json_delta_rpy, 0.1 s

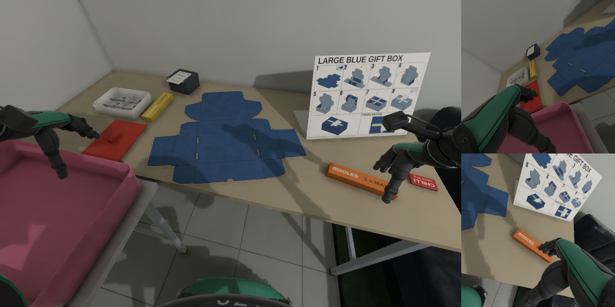R 373 -344 954, -21 9 -97, 89 -40 -23, 96, tips 15 -12 123, 21 106 124, 4 106 125, -13 107 122, -28 104 102. L 370 370 1016, 0 0 -100, -100 0 0, 96, tips 15 12 123, 21 -106 124, 4 -106 125, -13 -107 122, -28 -104 102. Base. Head 3 45. Camera 119 5 1331, 65 4 -76, 6 -100 -1

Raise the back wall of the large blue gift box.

{"right": {"position": {"x": -4.1, "y": 1.7, "z": -27.3}}}
